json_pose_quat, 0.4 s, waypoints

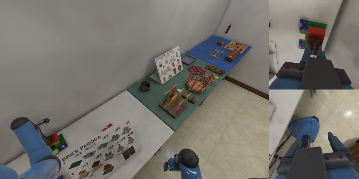R 232 -221 156, 0 0 -100, -3 -100 0, 94. L 402 607 121, 0 0 -100, 74 68 0, 24. Base. Camera 110 0 929, 68 0 -73, 0 -100 0
{"right": {"position": [0.232, -0.221, 0.156], "rotation": [0.001, 1.000, -0.015, 0.001], "gripper": 0.094}, "left": {"position": [0.402, 0.607, 0.121], "rotation": [0.001, 0.403, 0.915, 0.002], "gripper": 0.024}, "base": [0.000, 0.000, 0.000]}

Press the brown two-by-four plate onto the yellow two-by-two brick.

{"right": {"position": [0.232, -0.221, 0.155]}, "left": {"position": [0.401, 0.607, 0.121], "gripper": 0.039}}
